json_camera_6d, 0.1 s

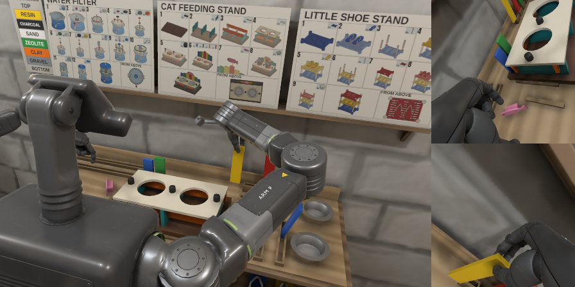R 82 14 1099, 17 80 57, 25 -60 76, 5, tips 15 35 124, 24 55 125, 6 55 125, -10 40 58, -21 40 53. L -453 65 1041, -3 88 47, -88 21 -44, 41, tips 15 -8 124, 14 -85 125, 6 -43 74, -10 -40 66, -21 -39 60. Base. Camera 1510, 3 -88 -47
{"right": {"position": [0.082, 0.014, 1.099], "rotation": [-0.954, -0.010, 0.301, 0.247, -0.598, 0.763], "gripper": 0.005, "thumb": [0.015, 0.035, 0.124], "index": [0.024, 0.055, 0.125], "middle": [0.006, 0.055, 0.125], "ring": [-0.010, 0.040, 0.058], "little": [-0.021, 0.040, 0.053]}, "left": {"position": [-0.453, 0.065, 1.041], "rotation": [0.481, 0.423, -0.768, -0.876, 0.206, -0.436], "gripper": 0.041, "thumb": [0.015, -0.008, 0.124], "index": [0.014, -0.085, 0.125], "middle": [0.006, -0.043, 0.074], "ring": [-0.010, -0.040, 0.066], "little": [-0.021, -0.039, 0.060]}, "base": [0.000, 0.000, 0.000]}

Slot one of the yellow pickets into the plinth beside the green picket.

{"right": {"position": [0.026, 0.012, 1.104], "rotation": [-0.960, -0.036, 0.278, 0.258, -0.500, 0.827], "gripper": 0.000, "thumb": [0.016, 0.048, 0.120], "index": [0.022, 0.048, 0.123], "middle": [0.005, 0.049, 0.122], "ring": [-0.010, 0.041, 0.057], "little": [-0.021, 0.040, 0.052]}, "left": {"position": [-0.454, 0.065, 1.043], "rotation": [0.483, 0.421, -0.767, -0.875, 0.206, -0.438], "gripper": 0.041, "thumb": [0.015, -0.007, 0.124], "index": [0.014, -0.085, 0.125], "middle": [0.006, -0.044, 0.073], "ring": [-0.010, -0.040, 0.066], "little": [-0.021, -0.039, 0.060]}, "base": [0.000, 0.000, 0.000]}
